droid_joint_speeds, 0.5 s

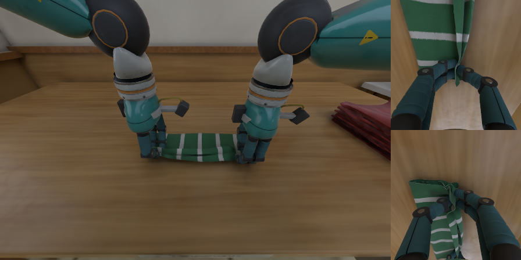R joints 62 43 -65 107 -115 87 73, 406 -114 817, 5 1 -100, -100 0 -5, 0, tips 0 -11 145, 12 4 146, -12 5 146. L joints 91 43 -101 104 -98 61 -101, 416 94 824, 5 -1 -100, -100 4 -5, 0, tips 0 9 145, 12 -5 146, -12 -5 145. Torso joints 488. Base. Head 0 38. Camera 194 0 1058, 79 0 -62, 0 -100 0

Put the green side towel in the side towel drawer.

[0.02, 0.01, 0.02, 0.01, 0.03, 0.02, 0.00, 1.00, 0.000, 0.022, -0.015, 0.000, -0.018, -0.011, 0.000, -0.017, -0.010, 0.02, 0.01, 0.01, 0.01, 0.02, 0.02, -0.01, 1.00, 0.000, 0.000, 0.000, 0.000, 0.000, 0.000, 0.000, 0.000, 0.000, 0.000, 0.000, 0.000, 0.000, 0.00, 0.00]
